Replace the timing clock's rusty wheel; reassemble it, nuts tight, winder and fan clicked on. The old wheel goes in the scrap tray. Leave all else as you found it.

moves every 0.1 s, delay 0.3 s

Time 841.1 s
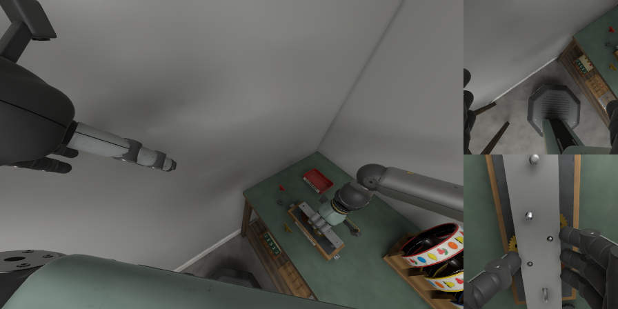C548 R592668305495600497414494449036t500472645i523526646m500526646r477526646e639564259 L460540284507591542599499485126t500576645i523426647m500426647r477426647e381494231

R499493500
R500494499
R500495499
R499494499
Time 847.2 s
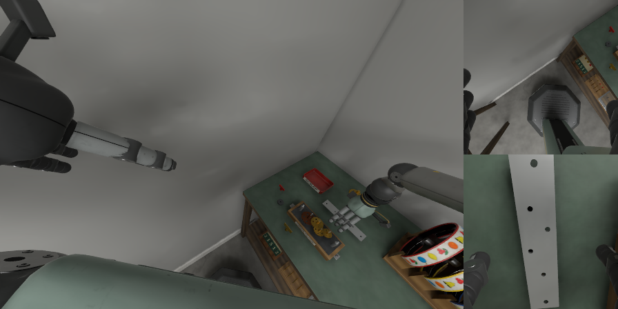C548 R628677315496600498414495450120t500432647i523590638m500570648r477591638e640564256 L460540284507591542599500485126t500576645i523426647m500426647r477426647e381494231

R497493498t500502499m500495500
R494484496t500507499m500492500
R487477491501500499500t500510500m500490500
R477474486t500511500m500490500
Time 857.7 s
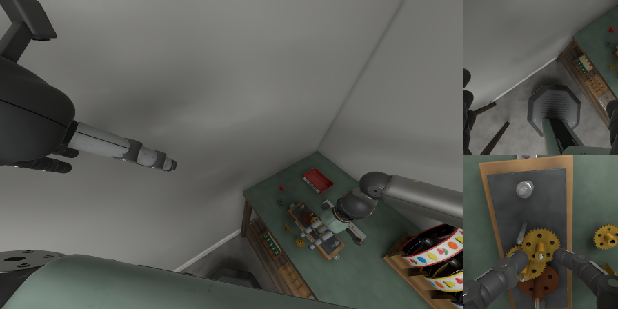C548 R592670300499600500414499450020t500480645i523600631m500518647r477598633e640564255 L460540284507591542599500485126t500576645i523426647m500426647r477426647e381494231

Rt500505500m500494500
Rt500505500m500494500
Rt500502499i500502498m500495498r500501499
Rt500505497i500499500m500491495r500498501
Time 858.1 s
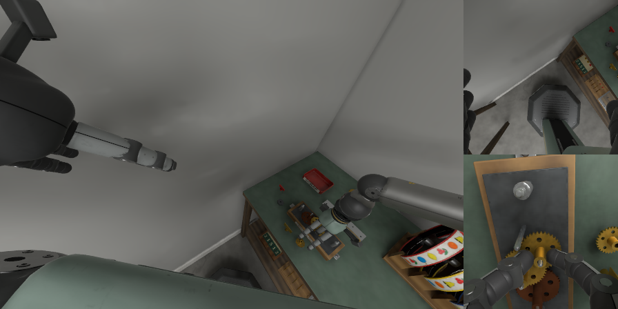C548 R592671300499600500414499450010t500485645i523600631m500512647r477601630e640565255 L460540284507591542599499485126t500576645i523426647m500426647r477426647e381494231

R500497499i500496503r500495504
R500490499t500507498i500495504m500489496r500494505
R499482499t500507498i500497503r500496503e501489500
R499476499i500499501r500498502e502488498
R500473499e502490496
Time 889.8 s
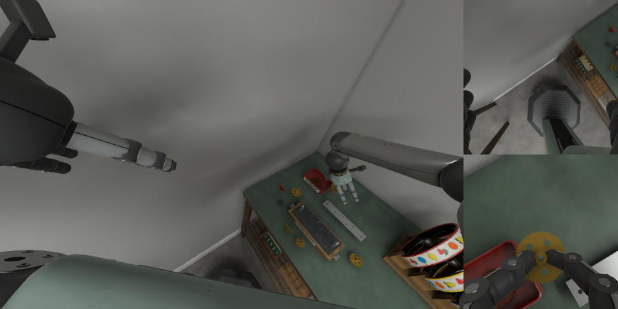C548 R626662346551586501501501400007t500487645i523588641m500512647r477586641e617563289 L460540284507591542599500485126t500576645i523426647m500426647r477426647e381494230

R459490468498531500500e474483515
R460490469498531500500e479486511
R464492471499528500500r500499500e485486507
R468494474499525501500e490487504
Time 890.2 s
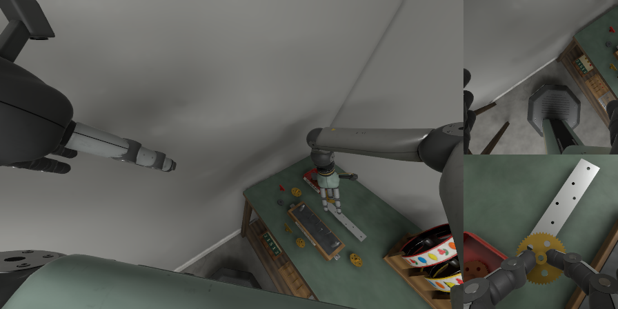C548 R609658332547586478457500410007t500487645i523588641m500512647r477583643e605551299 L460540284507591542599499486126t500576645i523426647m500426647r477426647e381494230

R474496479499520501500e494491502
R479498483499516500500e495495502
R485502488500511500500e495496502
R491505492500507501500e498499501
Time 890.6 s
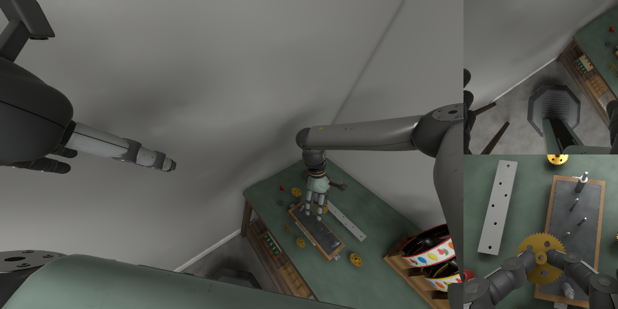C548 R593654319534585460424499434007t500487645i523588641m500512647r477583642e599545302 L460540284507591542599499486126t500576645i523426647m500426647r477426647e381494230

hold
hold
hold
hold
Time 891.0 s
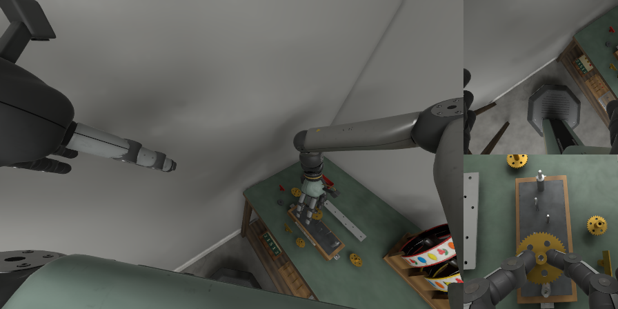C548 R586655314526585454414499449007t500487645i523588641m500512647r477582642e598543302 L460540284507591542599499485126t500576645i523426647m500426647r477426647e381494231

hold
R501500498
hold
hold
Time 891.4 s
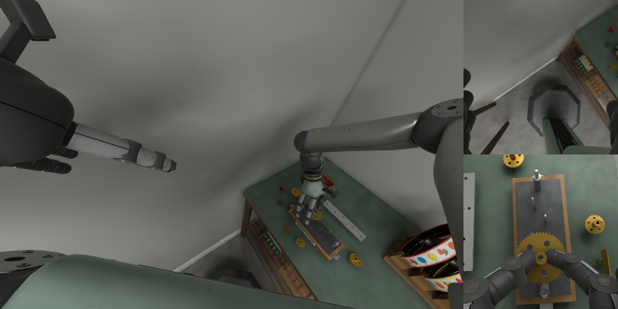C548 R586655314526585454414499449007t500487645i523588641m500512647r477582642e598543302 L460540284507591542599499485126t500576645i523426647m500426647r477426647e381494231

hold
R500500500
R499502500498501501500
R499504500498501502500
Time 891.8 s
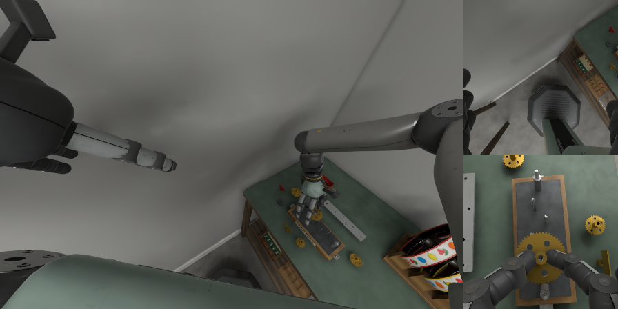C548 R586656314526585454414499449007t500487645i523588641m500512647r477582642e598543302 L460540284507591542599499485126t500576645i523426647m500426647r477426647e381494231

R500504500
R501502500
R500502499
R500502498
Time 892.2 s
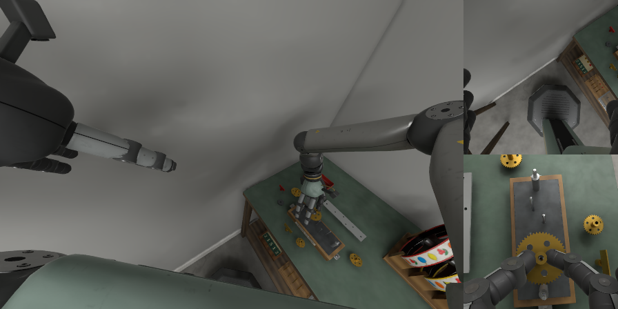C548 R586657314524584452413496450007t500487645i523588641m500512647r477582642e597545303 L460540284507591542599499485126t500576645i523426647m500426647r477426647e381494231

hold
hold
hold
R500505499
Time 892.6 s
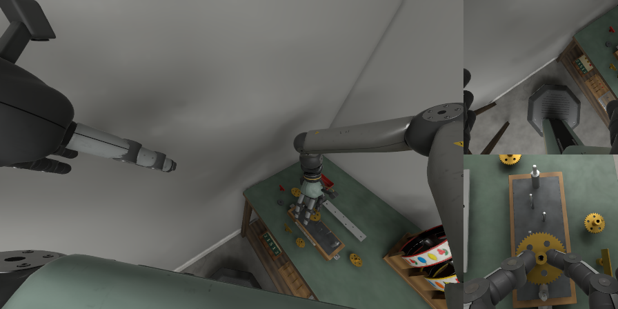C548 R586658314524585452413496450007t500487645i523588641m500512647r477582642e597546303 L460540284507591542599499485126t500576645i523426647m500426647r477426647e381494231

R500512499
R500516499
R500518500
R500518499
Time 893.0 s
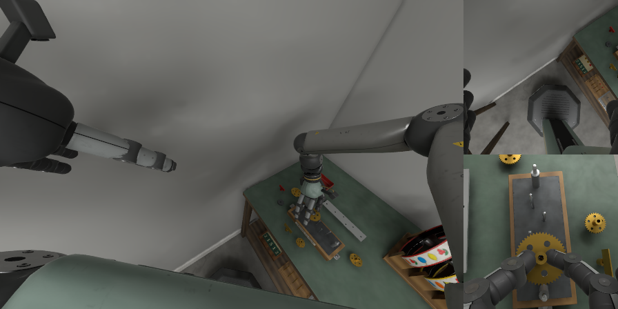C548 R586660314524584452413496450007t500487645i523588641m500512647r477582642e597548303 L460540284507591542599499485126t500576645i523426647m500426647r477426647e381494231

R500517499t500504498m500493497
R500513499t500501499m500498499
R500509499500500500500t500499500m500501500
R500505499
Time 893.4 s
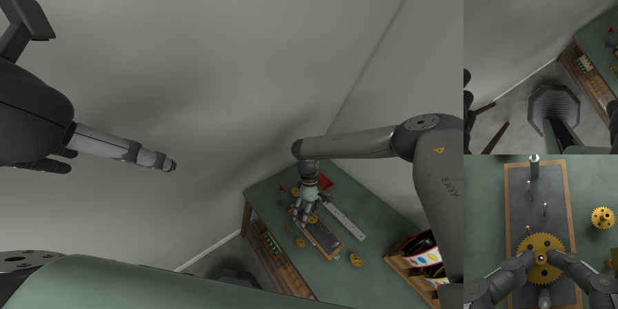C548 R586667314524584452413496450007t500487645i523588641m500512647r477582642e595553304 L460540284507591542599499485126t500576645i523426647m500426647r477426647e381494231

Rt500499500m500501500
Rt500499500m500501500
Rt500496500m500503500
Rt500493500i500505497m500506500r500507497
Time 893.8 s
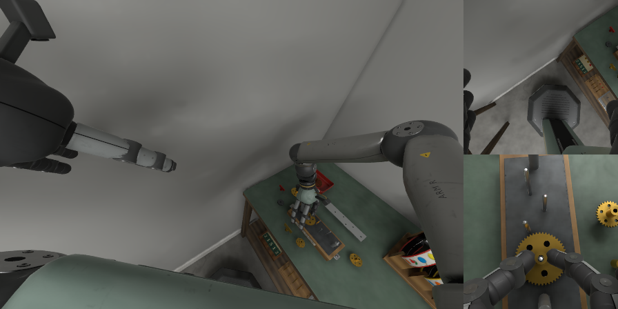C548 R586672314524584452413496450009t500486645i523588641m500513647r477582642e593556305 L460540284507591542599499485126t500576645i523426647m500426647r477426647e381494231

Ri500509493m500506500r500513492
Rr500515490
Ri500505496r500512491
R500494499501500500500r500508494
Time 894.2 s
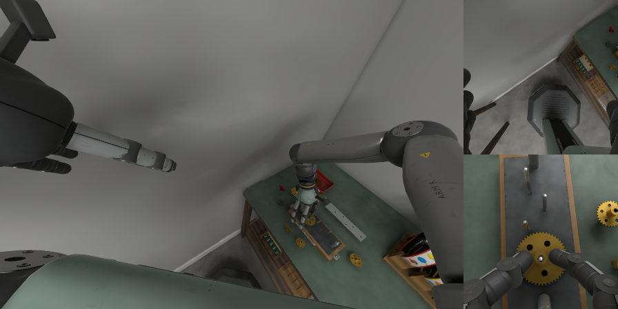C548 R586672314524584452413496450019t500481645i523592638m500518647r477588640e594556305 L460540284507591542599499485126t500576645i523426647m500426647r477426647e381494231

R500483499502500501500i500505496r500505496
R500472500504500502500i500505496r500504497
R501463501507500504500e524465486
R501461503509500505500
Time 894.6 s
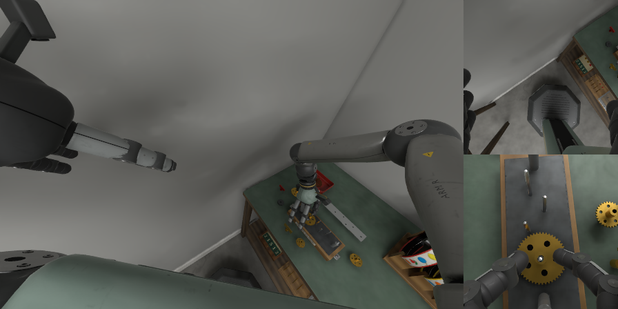C548 R586669314524585453413496450023t500479645i523594636m500520647r477600631e596554304 L460540284507591542599499485126t500576645i523426647m500426647r477426647e381494230

R500462508509500505500i500504497
R500470512508500504500i500504497
R500480517506501503500i500504497
R500490521506501503500i500504496
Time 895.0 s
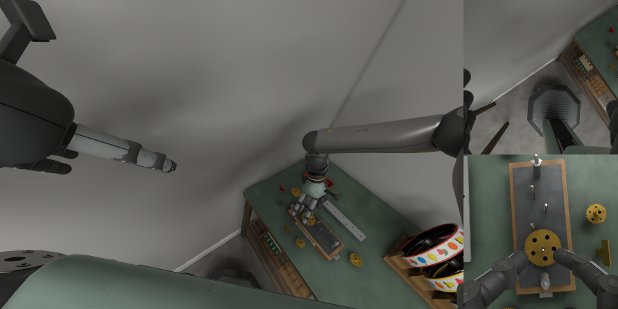C548 R586653317518591464414497449024t500479645i523597634m500520647r477603629e606539297 L460541284507591542599499485126t500576645i523426647m500426647r477426647e381494231

R500501526507500504500
R500511530508500504500
R500521533510500505500e502522503
R500528534512500506500i500501499e507530500
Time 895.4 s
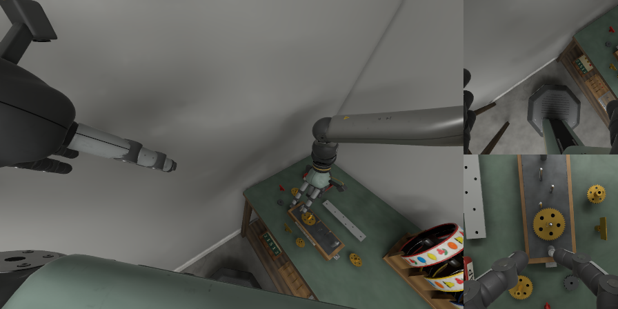C548 R586649326513595473414497450024t500479645i523601631m500520647r477603629e609536294 L460541284507591542599499485126t500576645i523426647m500426647r477426647e381494231

R500531529511500505500e509532498
R500530526510500505500
R501526521509500504500
R501521516508500503500
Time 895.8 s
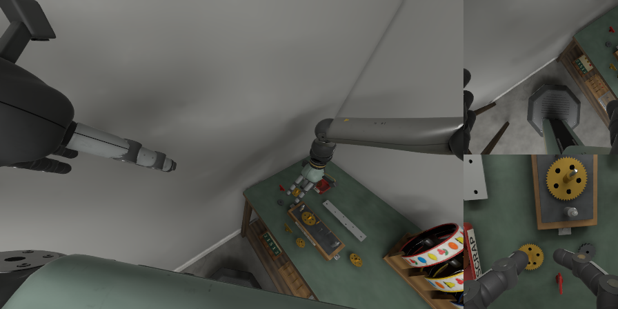C548 R585659341505599487414498450024t500479645i523602629m500520647r477603629e611547295 L460540284507591542599499485126t500576645i523426647m500426647r477426647e381494231

R500517511506500503500
R499510507504500502500
R499504502
hold
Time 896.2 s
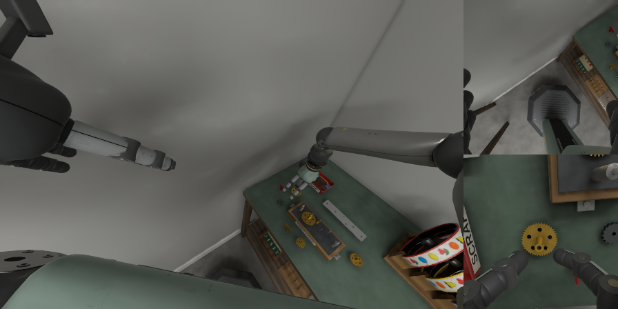C548 R585669349500600498414499450024t500479645i523602629m500520647r477603629e611554295 L460540284507591542599499485126t500576645i523426647m500426647r477426647e381493230

R500499499
hold
R500503499
R499509498
R499514498
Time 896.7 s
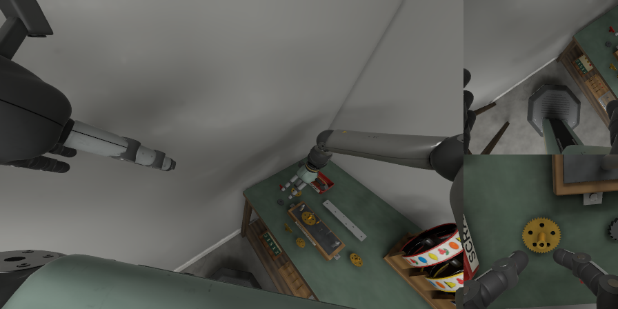C548 R585670350499600499414499449024t500479645i523602629m500520647r477603629e611555295 L460540284507591542599499485126t500576645i523426647m500426647r477426647e381494230

R499515499
R500513499501499500500t500504500m500496500
R500511499t500505500m500494500
R500506499t500505500
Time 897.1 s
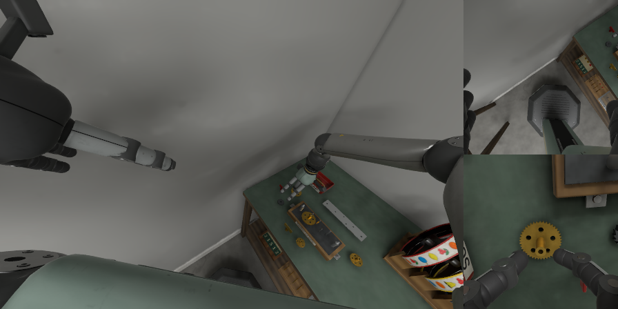C548 R585676350499600499414499449024t500479645i523602629m500520647r477603629e610558295 L460540284507591542599499485126t500576645i523426647m500426647r477426647e381493230

Rt500505500m500494500
R500500499t500505500m500494500
Rt500505500m500494500
Rt500505500m500498499
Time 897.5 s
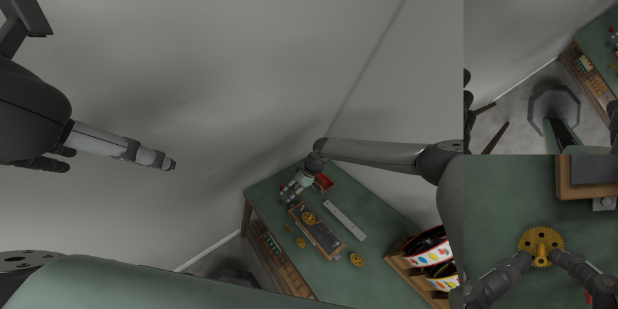C548 R585679350499600500414499449013t500483645i523602629m500514647r477603629e610561296 L460540284507591542599499485126t500576645i523426647m500426647r477426647e381493230

Rt500503499i500499501m500494497r500499501
Rt500505497i500496504m500489495r500494505
R500496498i500494505
R500490497t500506497i500494505m500489496r500494505
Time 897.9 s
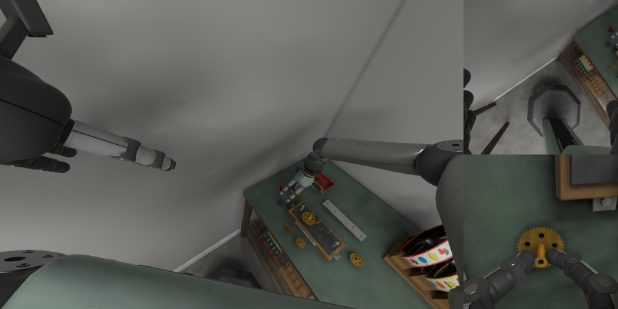C548 R585679350499600500414499449008t500486646i523602629m500512647r477603629e610561296 L460540284507591542599499485126t500576645i523426647m500426647r477426647e381493230

R501483493t500506498i500494505r500494505
R502478486i500494505r500494505
R504475477i500493505r500493505
R507473468i500495503r500496503e524478479
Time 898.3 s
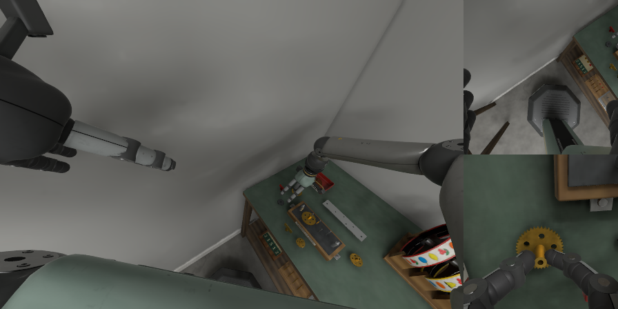C548 R585676349499600500414499449007t500486645i523596634m500511647r477596635e612558294 L460540284507591542599499485126t500576645i523426647m500426647r477426647e381493230

R508472462
R508472458i500497502r500499501
R508475456i500495503r500500499e529494465
R508478458e525500465
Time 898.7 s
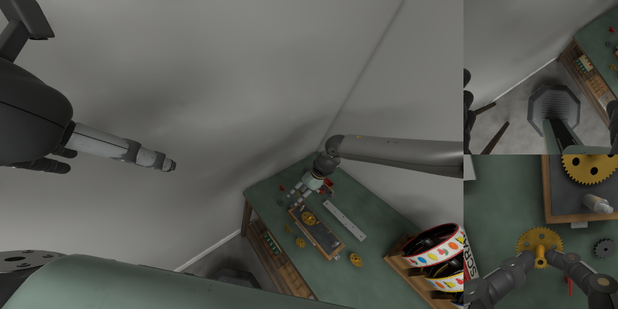C548 R588665336499600501414499449007t500486645i523590639m500511647r477591639e622551285 L460541284507591542599499485126t500576645i523426647m500426647r477426647e381494231

R508482460499501500500e522498467
R507488464
R505494470i500498501
R504503477
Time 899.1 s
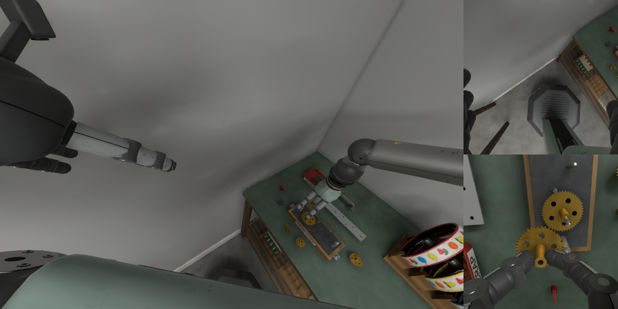C548 R591656319499600500414499449007t500486645i523585642m500511647r477587641e634548270 L460540284507591542599499485126t500576645i523426647m500426647r477426647e381494231

R503507484
R501511491
R500510496
hold
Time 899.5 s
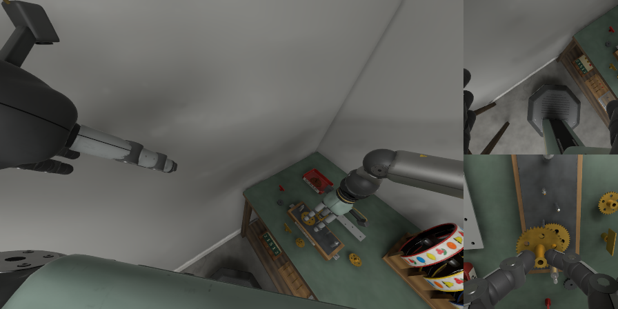C548 R593657309499600500414499450007t500486645i523584642m500511647r477586642e638550262 L460541284507591542599499485126t500576645i523426647m500426647r477426647e381494231

R499500499
hold
hold
hold
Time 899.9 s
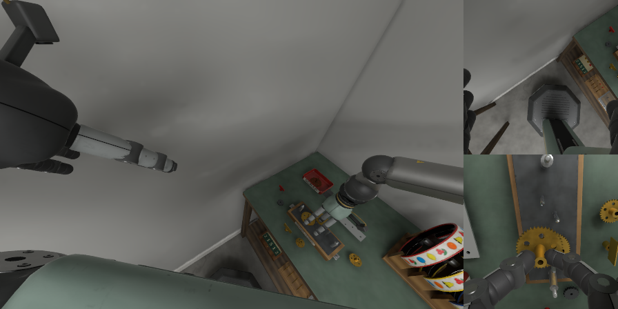C548 R594660308499600500414499449007t500486645i523584642m500511647r477586642e638551261 L460541284507591542599499485126t500576645i523426647m500426647r477426647e381494231

hold
R499499500
hold
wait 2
R499499499
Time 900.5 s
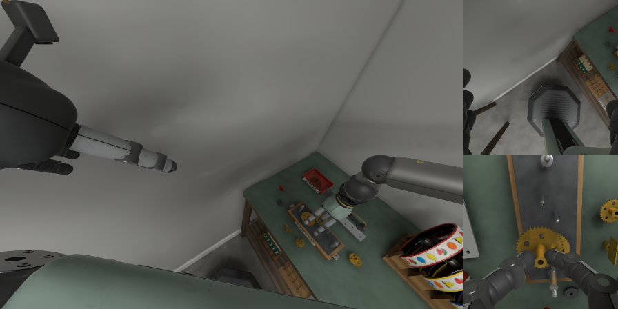C548 R594660308499600500414499449007t500486645i523584642m500511647r477586642e638551262 L460541284507591542599499485126t500576645i523426647m500426647r477426647e381494231

R498501499
R498502499
R499502499
R499502498
R499502498
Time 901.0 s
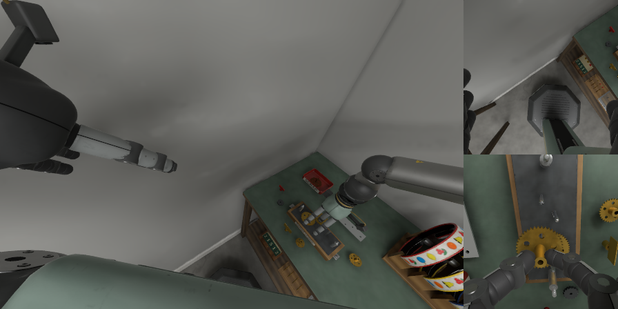C548 R593660308499600500414499449007t500486645i523584642m500511647r477586642e638551262 L460541284507591542599499485126t500576645i523426647m500426647r477426647e381494231

R499502499
R500503499
R500502499
hold
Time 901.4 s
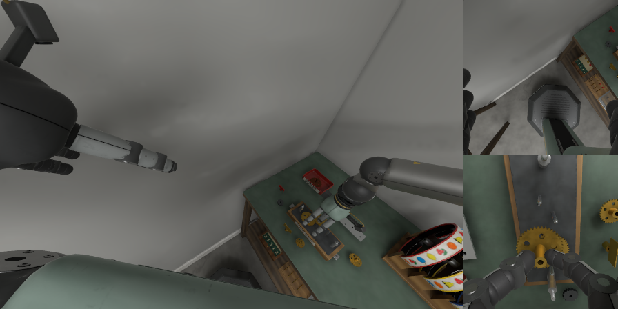C548 R593661308499600500414499449007t500486645i523584642m500511647r477586642e638552263 L460541284507591542599499485126t500576645i523426647m500426647r477426647e381494231

hold
R499505499
R500512499
R500517499
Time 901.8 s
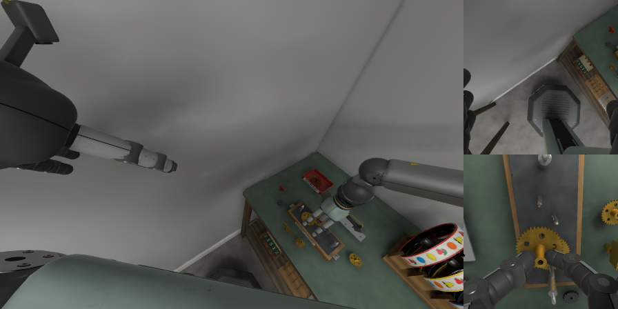C548 R593662308499600500414499449007t500486645i523584642m500511647r477586642e638552263 L460541284507591542599499485126t500576645i523426647m500426647r477426647e381494231

R500517499t500505498i500499500m500493497r500504497
R500514500t500502499m500498499r500501499
R499509499t500499500i500501500m500501500r500501500
R499504499i500501500
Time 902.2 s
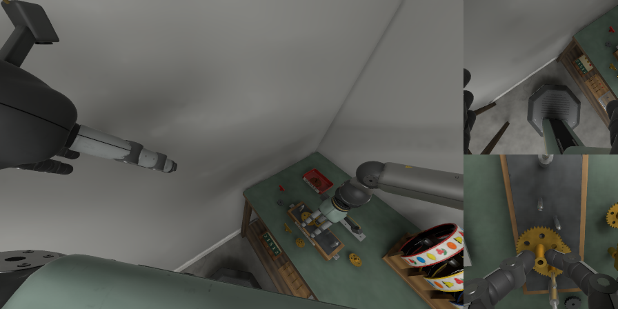C548 R593668308499600500414499450007t500486645i523584643m500511647r477586642e637555264 L460541284507591542599499485126t500576645i523426647m500426647r477426647e381494231

Rt500499500m500501500
Rt500499500
Rt500497500i500502499m500504500r500502499
Rt500492500i500508495m500507500r500507496
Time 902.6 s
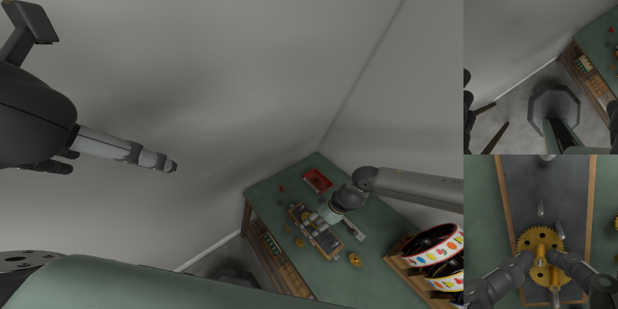C548 R593672308499600500414499450010t500485645i523584642m500512647r477586642e637557265 L460541284507591542599500485126t500576645i523426647m500426647r477426647e381494231

Rt500493500i500512492r500510493
Rt500496500i500512492r500510492
R500498499i500511492
R500489498i500508494r500507494
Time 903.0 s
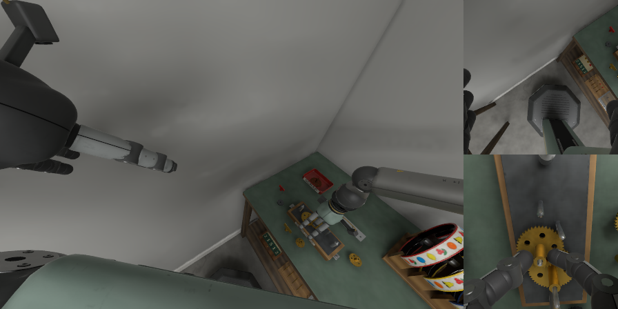C548 R593672308499600500414499449018t500481645i523588640m500517647r477590639e637557265 L460541284507591542599499485126t500576645i523426647m500426647r477426647e381494231

R502479497r500507494
R506476492i500503497
R511480486r500507494
R519486477r500504496
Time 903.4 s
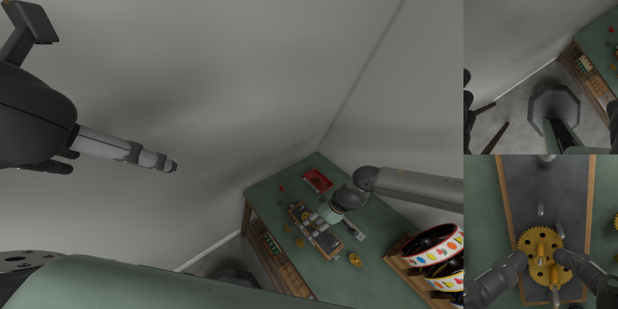C548 R593669307499600500414499449024t500478645i523600631m500520647r477596635e638555263 L460541284507591542599499485126t500576645i523426647m500426647r477426647e381494231

R527492470i500504497r500504497e515505453
R532499464r500501499
R534505461i500503497
R533510462i500501499
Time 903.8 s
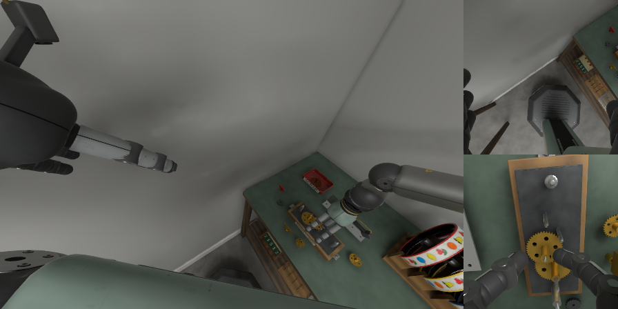C548 R600661300499600500414499449024t500478645i523600632m500520647r477602630e644554248 L460541284507591542599499485126t500576645i523426647m500426647r477426647e381494231

R529513467r500501499
R524513472
R519512478500499499500
R514512484
